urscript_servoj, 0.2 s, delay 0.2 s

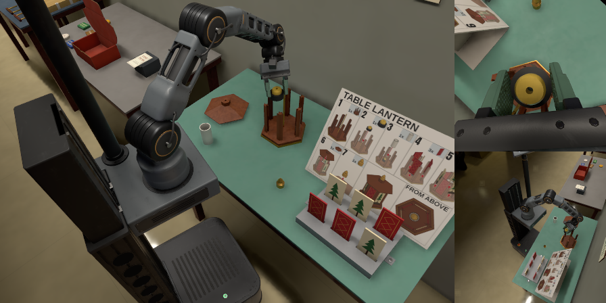R joints -19 44 83 -26 81 -36, 519 75 1024, -24 -54 -81, -91 42 0, 48. Torso joints 585. Base. Camera -14 -669 1754, 26 62 -74, 86 -49 -11
servoj([-0.3355, 0.7713, 1.4418, -0.4459, 1.4124, -0.6243])
rq_move(124)
set_torso([0.585])
set_base([0.000, 0.000, 0.0000])

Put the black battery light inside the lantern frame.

servoj([-0.3554, 0.8846, 1.1584, -0.4782, 1.5311, -0.7704])
rq_move(133)
set_base([0.000, 0.000, 0.0002])
